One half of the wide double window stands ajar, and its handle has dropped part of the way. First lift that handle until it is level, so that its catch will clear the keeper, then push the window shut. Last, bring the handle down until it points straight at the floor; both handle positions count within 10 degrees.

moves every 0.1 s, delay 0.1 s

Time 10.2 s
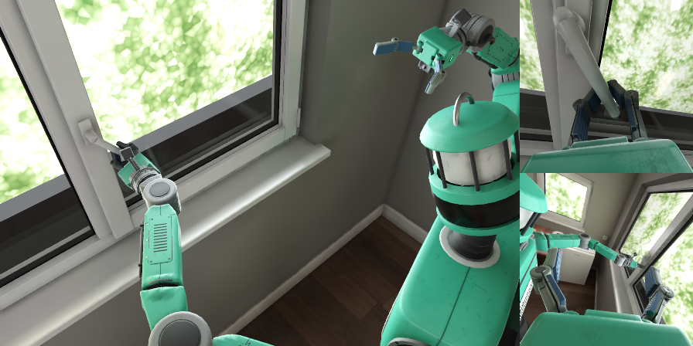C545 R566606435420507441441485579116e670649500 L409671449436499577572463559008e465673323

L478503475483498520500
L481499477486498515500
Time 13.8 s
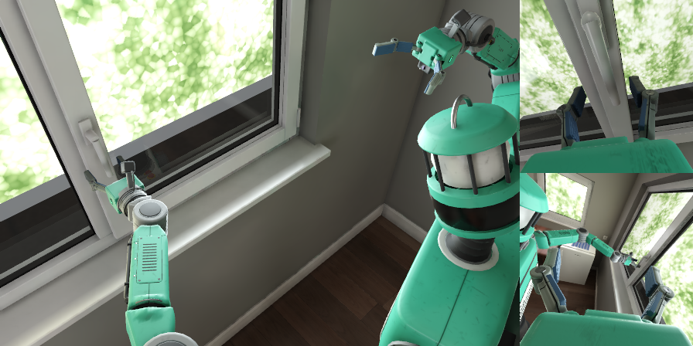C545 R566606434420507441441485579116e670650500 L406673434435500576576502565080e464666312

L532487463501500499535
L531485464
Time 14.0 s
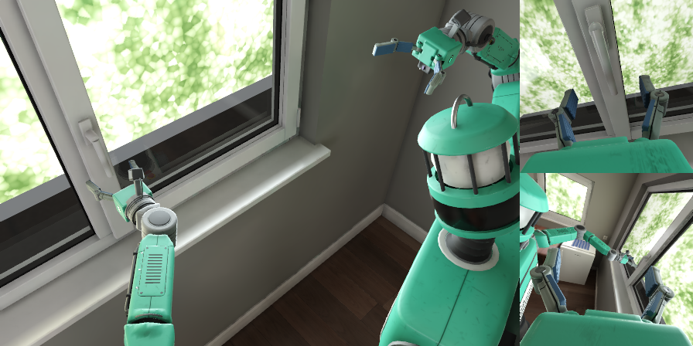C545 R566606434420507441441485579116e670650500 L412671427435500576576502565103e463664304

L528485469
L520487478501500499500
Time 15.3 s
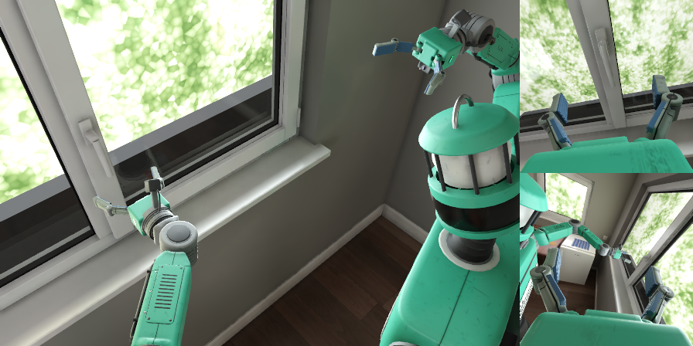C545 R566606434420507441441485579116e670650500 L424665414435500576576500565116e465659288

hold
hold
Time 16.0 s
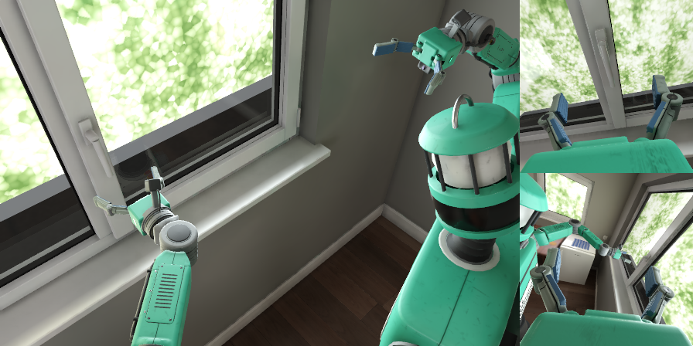C545 R566606434420507441441485579116e670650500 L424665414435500576576500565116e465659288

done
